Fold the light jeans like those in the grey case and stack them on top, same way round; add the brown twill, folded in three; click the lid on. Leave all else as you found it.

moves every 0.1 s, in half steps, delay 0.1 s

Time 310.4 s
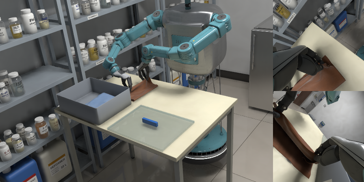C526 R461727717512595471576472441000t516545622i523555626m504553624e457671807 L492727752518596477574471440000t516456622i525447625m505446624e557668701

R488522510494498496500 L490522510494500496500e490518536
R492520506494500496500 L492520508494500496500e494516530
R494518506496500498500 L494516504
R496514504 L496512504496500498500
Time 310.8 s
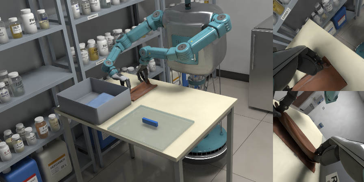C526 R459732719515593466575467443000t516545622i523555626m504553624e458675808 L490732753521594472573466441000t516456622i525447625m505446624e554670709

R498510502498500498500 L498508502
L498506502
R500502500
hold
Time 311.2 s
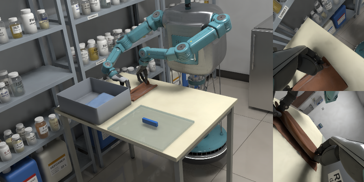C526 R459733719516592465575466444000t516545622i523555626m504553624e459676807 L490733754522593471573465442000t516456622i525447625m505446624e553671711

hold
Rt502520490i497483492m500493496 Lt503480491i495516493m500507497
Rt501508497i497492496m500499499 Lt501492496i496508496m500502499
Rt499493501i498502499m500505500 Lt500506501i496497500m500496501
Rt499488502i497506500m500508501 Lt500511502i496492500m500494501
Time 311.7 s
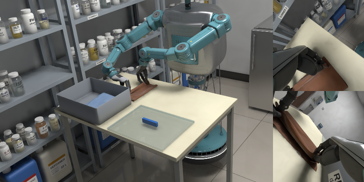C526 R459733719516592465575466444000t516545622i524555625m504554624e459676807 L490733754522593471573465442000t515457622i525447625m504445624e553671711

Rt500486503i498506500m500507501 Lt501512503i498492501m500494501
Rt500490502 Li498494501
Rt500497500i499502500m500501500 Lt500503500i499498500m500499500
Lt500499500
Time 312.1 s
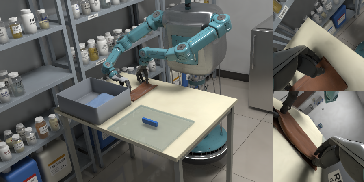C526 R459733719516592465575466444014t515532624i521561625m504561625e459676807 L490733754522593471573465442014t515468624i521439625m504439625e553671711

Rt500498500i500502500m500502500 Lt500502500i500497500m500497500
Ri500503500 Lt500502500m500497500
hold
Rt500499500
Rt500497500i500503500m500503500 Lt500503500i500498500m500497500
hold
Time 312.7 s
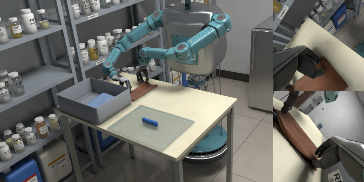C526 R459733719516592465575466444019t515530625i521564625m504563625e459676807 L490733754522593471573465442019t515470625i521436626m504436625e553671711

Lm500498500
hold
R498500500
R498500502 L498500502
R496500504502500502500m500501500 L496500504502500502500i500499500
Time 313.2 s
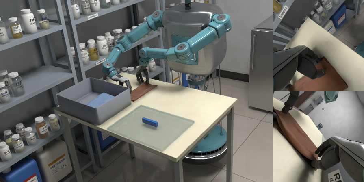C526 R458733719516592465575466444024t515527625i521566625m504566625e459676807 L489733754522593471573465442023t515472625i521434626m504434625e553671711

R492500508504500504500 L494502508504500504500
R488500510504500506500t500499500 L490502512506500504500t500501500m500499500
R486500512506500508500 L486500516508500504500
R482500516506502508500i500501500m500501500 L484498518508500506500t500501500i500499500
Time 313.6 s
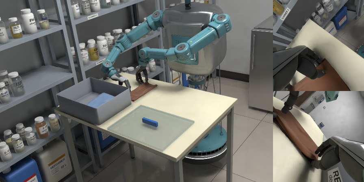C526 R456734721512594468576471443025t515527625i521566625m504567625e458675808 L487733756519595475574469440025t515473625i521433626m504433625e553672712

R480500518508502508500 L482498516510500508500t500501500
R482498520508502508500t500499500i500501500 L482498514510500508500t500501500m500499500
R482494520508502508500i500501500e490478512 L486496512508502506500
R486494516506502506500 L490496510504502504500
